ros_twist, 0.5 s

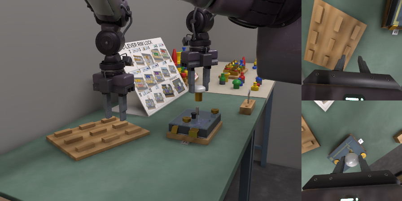R 374 23 987, 0 0 -100, -24 -97 0, 43. L 446 297 943, 0 -1 -100, -93 -37 1, 39. Base. Camera -214 708 1208, 74 -61 -28, -64 -77 -2

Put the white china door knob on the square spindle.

right_twist: {linear: {x: -0.002, y: 0.010, z: -0.024}, angular: {x: 0.00, y: 0.00, z: 0.04}}
right_gripper: {position: 0.033}
left_twist: {linear: {x: 0.000, y: -0.001, z: 0.000}, angular: {x: 0.00, y: 0.00, z: 0.00}}
left_gripper: {position: 0.039}
cmd_vel: {linear: {x: 0.000, y: 0.000}, angular: {z: 0.000}}
